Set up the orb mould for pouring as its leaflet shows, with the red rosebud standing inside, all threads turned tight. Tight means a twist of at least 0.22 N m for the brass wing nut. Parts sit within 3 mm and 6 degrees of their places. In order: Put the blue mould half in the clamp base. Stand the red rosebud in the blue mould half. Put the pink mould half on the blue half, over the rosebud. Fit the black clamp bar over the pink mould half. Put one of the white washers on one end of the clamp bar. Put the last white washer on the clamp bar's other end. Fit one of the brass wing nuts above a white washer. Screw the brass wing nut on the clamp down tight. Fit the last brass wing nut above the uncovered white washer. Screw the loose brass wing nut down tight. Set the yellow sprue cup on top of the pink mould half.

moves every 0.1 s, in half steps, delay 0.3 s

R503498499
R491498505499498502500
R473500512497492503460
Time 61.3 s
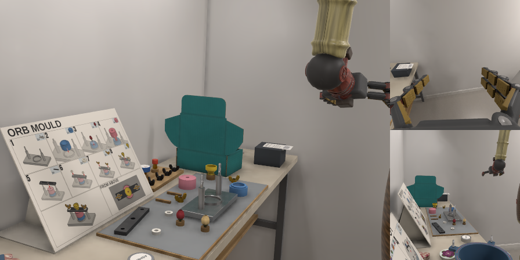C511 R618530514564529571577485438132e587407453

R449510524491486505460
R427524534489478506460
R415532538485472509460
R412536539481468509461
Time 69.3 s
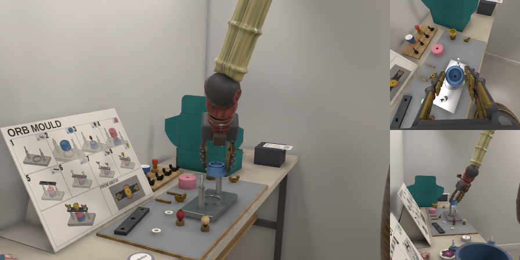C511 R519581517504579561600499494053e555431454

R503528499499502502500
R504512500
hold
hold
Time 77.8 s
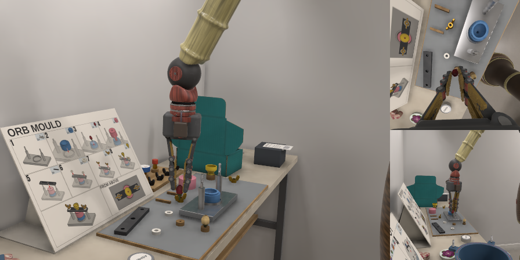C511 R496582492500600500600500491018e552428460

R575492564
R578524546
R572548531502502501500
R549562517
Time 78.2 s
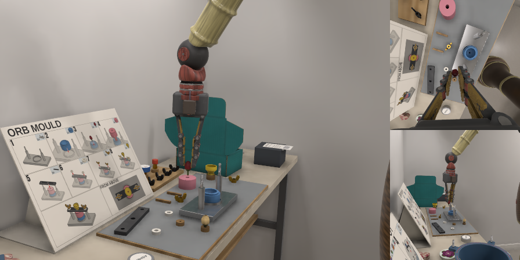C511 R505572511500600499600500490018e562423469

R530564506
R513550501
R507532499
hold
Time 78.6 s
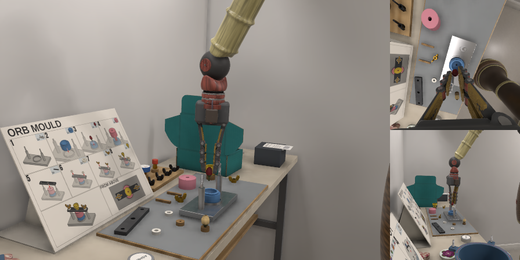C511 R517582517499600500599500489018e563429476

R504500500
hold
hold
hold
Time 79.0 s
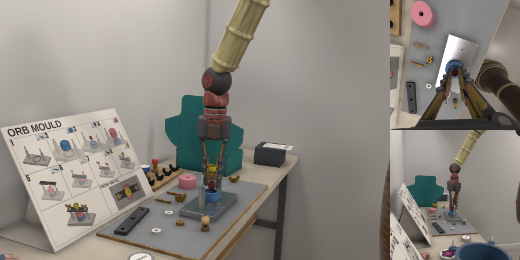C511 R518589517500600500599500489018e562432477

R498500499
R496504500
R496506500498500499500
R500506500
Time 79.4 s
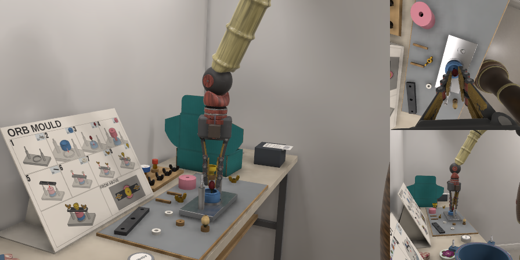C511 R518589517500600500599500489018e562432477

R503506499
R504508500
R503508499
R503508499
